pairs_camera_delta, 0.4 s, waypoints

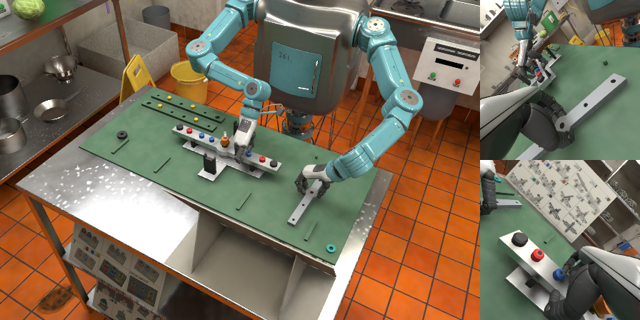R 14 -9 1353, -1 72 70, -49 60 -63, 22, tips 17 21 106, 17 72 107, 6 45 63. L 222 97 1276, -2 72 70, 86 36 -35, 28, tips 16 -24 124, 22 -66 126, 4 -67 126. Base. Camera 978, 1 -72 -70

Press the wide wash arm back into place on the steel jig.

R: position x=+1 y=+2 z=+0 rotation rx=+0.1 ry=+0.0 rz=+0.0 grip=-15 thumb thumb_x=+1 thumb_y=+10 thumb_z=-3 index index_x=+1 index_y=-11 index_z=-3 middle middle_x=+0 middle_y=+0 middle_z=+0 | L: position x=+0 y=+2 z=+1 rotation rx=-0.1 ry=+0.1 rz=+0.0 grip=-15 thumb thumb_x=+2 thumb_y=-27 thumb_z=-8 index index_x=-1 index_y=+17 index_z=-5 middle middle_x=+0 middle_y=+10 middle_z=-3 | base forward=+0 left=+0 turn_left=+0.0
